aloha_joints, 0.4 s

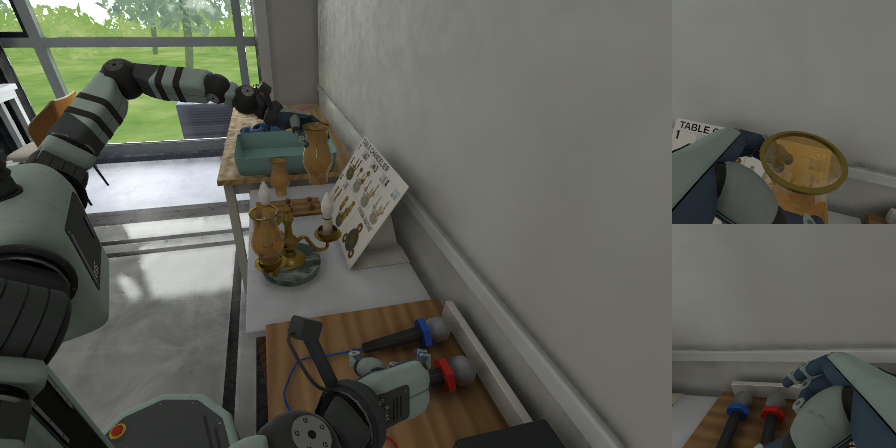R joints 135 106 73 111 57 -9 -29, 458 -419 287, 41 72 -57, 87 -49 0, 47, tips 12 -1 104, 12 79 105, 5 37 62, -9 34 55. L joints 135 41 48 93 15 -8 10, 634 119 372, 18 -82 -55, -98 -22 0, 53, tips 12 -5 105, 20 -70 105, 5 -72 105, -9 -36 47. Torso joints 667. Base. Camera 273 -600 648, 42 72 -55, 87 -50 1
[2.361, 0.720, 0.829, 1.614, 0.256, -0.144, 0.171, 0.66, 0.012, -0.005, 0.105, 0.020, -0.070, 0.105, 0.005, -0.072, 0.105, -0.009, -0.036, 0.047, 2.358, 1.855, 1.279, 1.942, 0.987, -0.157, -0.505, 0.58, 0.012, -0.001, 0.104, 0.012, 0.079, 0.105, 0.005, 0.037, 0.062, -0.009, 0.034, 0.055, 0.667, 0.000, 0.000, 0.000]

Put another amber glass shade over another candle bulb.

[2.279, 0.638, 0.881, 1.608, 0.252, -0.049, 0.202, 0.48, 0.014, -0.017, 0.104, 0.019, -0.064, 0.105, 0.006, -0.067, 0.105, -0.009, -0.036, 0.047, 2.358, 1.857, 1.280, 1.944, 0.988, -0.157, -0.505, 0.58, 0.012, -0.002, 0.104, 0.012, 0.080, 0.105, 0.005, 0.037, 0.062, -0.009, 0.034, 0.055, 0.667, 0.000, 0.000, 0.000]
